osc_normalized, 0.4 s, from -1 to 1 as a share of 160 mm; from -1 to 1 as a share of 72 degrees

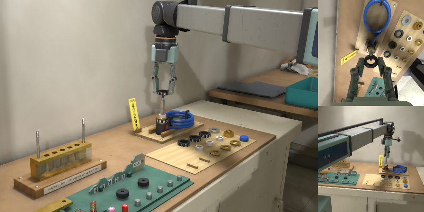R 829 -328 156, 0 0 -100, -94 -34 0, 37. Base. Camera 159 579 412, 58 -77 -27, -79 -61 4

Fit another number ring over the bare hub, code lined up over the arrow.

[0.000, 0.000, -0.098, 0.007, 0.002, -0.007, 0.44, 0.000, 0.000, 0.000]
